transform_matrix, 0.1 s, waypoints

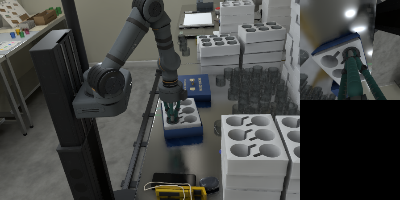R 336 17 46, -1 -1 -100, -89 -46 1, 16. Base. Camera 376 -1042 796, -11 86 -50, 99 6 -11
matrix: 0.461 -0.887 -0.010 0.336 -0.887 -0.461 -0.008 0.017 0.002 0.012 -1.000 0.046; gripper: 0.016
base: 0.000 0.000 0.000

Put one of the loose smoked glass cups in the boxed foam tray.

matrix: 0.461 -0.887 -0.008 0.336 -0.887 -0.461 -0.005 0.017 0.001 0.010 -1.000 0.043; gripper: 0.008
